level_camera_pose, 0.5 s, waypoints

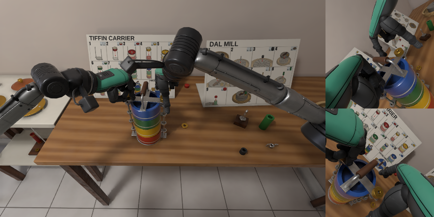R 2 324 367, 0 100 0, -21 0 98, 96, tips 15 -10 123, 24 103 125, 6 104 125, -10 40 66, -22 39 59. L -100 330 370, 26 93 26, -66 36 -66, 0, tips 21 -44 80, 17 -51 125, 7 -44 75, -10 -40 66, -22 -39 59. Base. Head 0 42. Camera 543, 0 72 70, 100 0 0
R501581342500600500479500598096t500500500i500500500m500500500r500500500l500500500 L475583343526593526434536434000t500500500i500500500m500500500r500500500l500500500 B500500500 E500500

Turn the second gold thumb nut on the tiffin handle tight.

R501582342500600500459500591051t500527501i500476500m500475500 L475585343524594524434534433000i500499500
